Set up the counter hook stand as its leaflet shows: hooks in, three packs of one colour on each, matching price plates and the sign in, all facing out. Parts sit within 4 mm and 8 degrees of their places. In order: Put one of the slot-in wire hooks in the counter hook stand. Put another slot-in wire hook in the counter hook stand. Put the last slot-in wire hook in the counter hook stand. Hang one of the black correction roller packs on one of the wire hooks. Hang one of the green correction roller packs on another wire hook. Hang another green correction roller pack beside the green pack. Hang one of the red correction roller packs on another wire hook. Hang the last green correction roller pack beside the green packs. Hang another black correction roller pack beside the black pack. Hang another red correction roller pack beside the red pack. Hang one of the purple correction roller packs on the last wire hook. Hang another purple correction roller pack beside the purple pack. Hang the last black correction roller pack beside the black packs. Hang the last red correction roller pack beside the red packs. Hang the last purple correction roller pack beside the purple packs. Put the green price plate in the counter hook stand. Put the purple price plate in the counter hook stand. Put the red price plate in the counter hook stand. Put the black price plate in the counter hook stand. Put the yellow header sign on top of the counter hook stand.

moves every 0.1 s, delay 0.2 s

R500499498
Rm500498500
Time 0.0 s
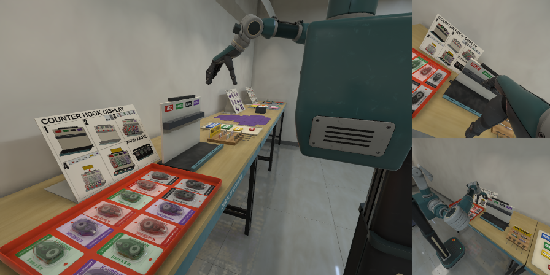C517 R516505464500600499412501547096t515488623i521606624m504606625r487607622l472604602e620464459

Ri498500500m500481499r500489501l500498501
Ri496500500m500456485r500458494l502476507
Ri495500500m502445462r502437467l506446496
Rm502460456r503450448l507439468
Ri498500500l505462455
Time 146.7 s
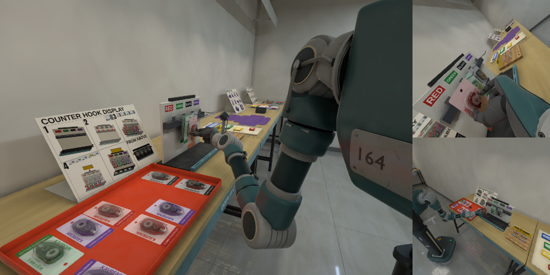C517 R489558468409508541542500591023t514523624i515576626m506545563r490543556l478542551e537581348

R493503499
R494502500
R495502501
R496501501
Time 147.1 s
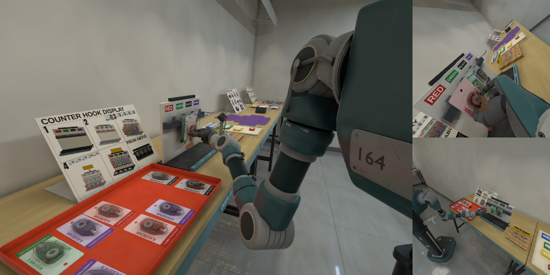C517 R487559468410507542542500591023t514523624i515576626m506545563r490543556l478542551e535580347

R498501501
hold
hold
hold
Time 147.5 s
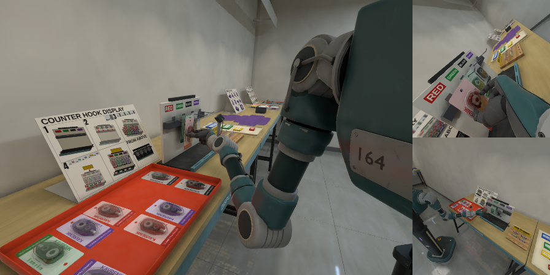C517 R485560468410507542542500591023t514523624i515576626m506545563r490543556l478542551e535580347

hold
R498501501
R493504503
R488503505
R484501507
R480499509
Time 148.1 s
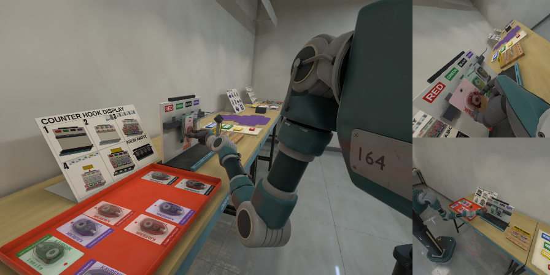C517 R483561469410507542542500591023t514523624i515576626m506545563r490543556l478542551e533580349

R477498511
R477498511
R480498510
R486500506
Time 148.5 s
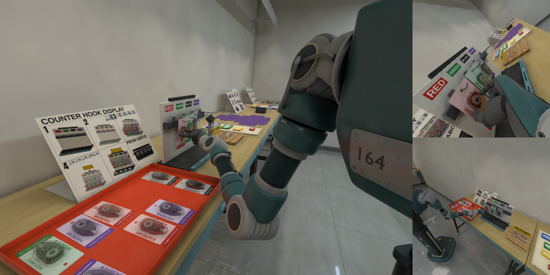C517 R474561473410507542542500591023t514523624i515576626m506545563r490543556l478542551e526577353

R492501503
hold
R500500500
hold
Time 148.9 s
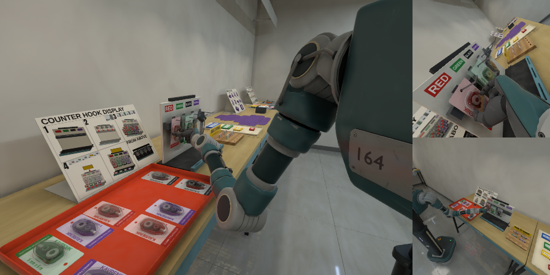C517 R469561476410507542542500591023t514523624i515576626m506545563r490543556l478542551e523576355

hold
Rt500507499i501492499
Rt500502500i500497500
Rt500499500i500501500
Rt500499500
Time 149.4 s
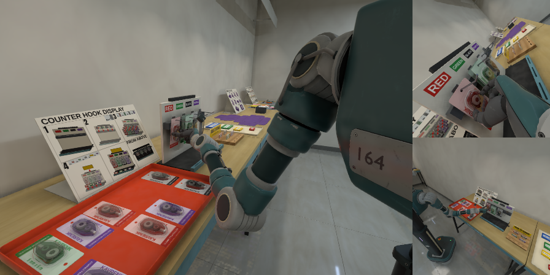C517 R469561476410507542542500591024t514522624i515577626m506545563r490543556l478542551e523576355

Rt500498500i500502500
Rt500498500i500502500
Rt500498500i500503500
Rt500496500i500501500m500499504r500499502l500499501
Ri500499500m500499506r500498506l501498505
Rt501497500i500498500m500500506r500499504l500498504
